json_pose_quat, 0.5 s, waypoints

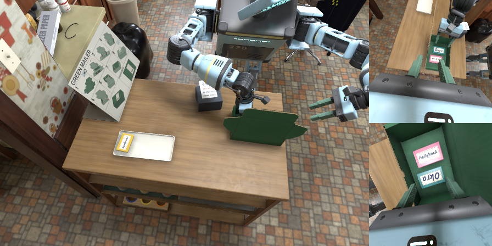R 535 19 957, 5 31 -95, 100 -9 2, 73. L 616 211 1149, -1 -71 -70, -100 2 -1, 40. Base. Camera 1161 -164 1879, -51 -9 -86, -16 99 -2
{"right": {"position": [0.535, 0.019, 0.957], "rotation": [0.101, -0.729, -0.666, -0.123], "gripper": 0.073}, "left": {"position": [0.616, 0.211, 1.149], "rotation": [0.273, 0.642, -0.661, 0.275], "gripper": 0.040}, "base": [0.000, 0.000, 0.000]}

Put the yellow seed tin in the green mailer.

{"right": {"position": [0.529, -0.066, 0.972], "rotation": [0.061, -0.890, -0.415, -0.177], "gripper": 0.072}, "left": {"position": [0.616, 0.210, 1.149]}}
